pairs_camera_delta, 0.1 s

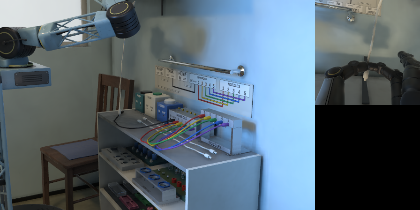R -138 -502 1956, 78 31 54, -53 -14 84, 0, tips 0 -10 158, 30 93 177, 0 8 160, -30 93 177. Camera 491, 0 -98 -21

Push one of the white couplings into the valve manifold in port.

position x=+0 y=-1 z=+0 rotation rx=+0.0 ry=+0.1 rz=-0.1 thumb thumb_x=+0 thumb_y=+8 thumb_z=-5 index index_x=+0 index_y=+1 index_z=+0 middle middle_x=+0 middle_y=-13 middle_z=-8 ring ring_x=+0 ring_y=+1 ring_z=+0
